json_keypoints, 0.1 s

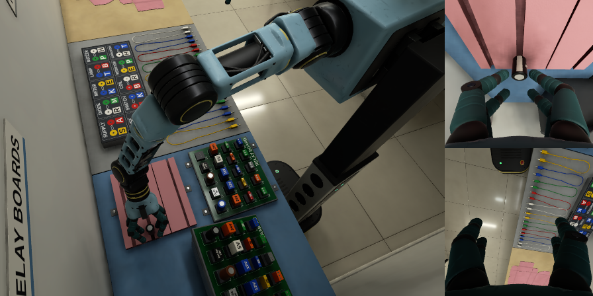R 461 84 1183, 0 0 -100, 0 100 0, 112, tips 19 -66 131, 19 66 131, -19 66 131, -19 -66 131. L 24 657 860, -49 11 -87, -21 -98 0, 30, tips 19 23 131, 19 -23 131, -19 -23 131, -19 23 131. Base. Camera -223 670 1684, 39 -36 -85, -55 -83 10
{"right": {"points": [460.9, 84.3, 1302.8, 460.5, 18.1, 1183.0, 460.6, 149.8, 1182.6], "thumb": [18.6, -65.8, 131.2], "index": [18.6, 65.7, 131.2], "middle": [-18.6, 65.7, 131.2], "ring": [-18.6, -65.7, 131.2]}, "left": {"points": [82.9, 643.6, 963.5, 18.9, 631.9, 859.5, 29.3, 681.2, 859.8], "thumb": [19.0, 23.4, 131.3], "index": [18.6, -23.2, 130.8], "middle": [-18.6, -23.4, 130.9], "ring": [-18.6, 23.2, 131.2]}, "base": [0.0, 0.0, 0.000]}

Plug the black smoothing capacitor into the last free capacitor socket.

{"right": {"points": [460.6, 84.1, 1302.8, 460.2, 18.0, 1183.0, 460.4, 149.7, 1182.7]}, "left": {"points": [82.8, 643.7, 961.3, 18.8, 632.0, 857.3, 29.4, 681.5, 857.6], "index": [18.6, -23.0, 131.6], "middle": [-18.6, -23.4, 130.4], "ring": [-18.6, 22.9, 130.8]}, "base": [0.0, -0.2, 0.000]}
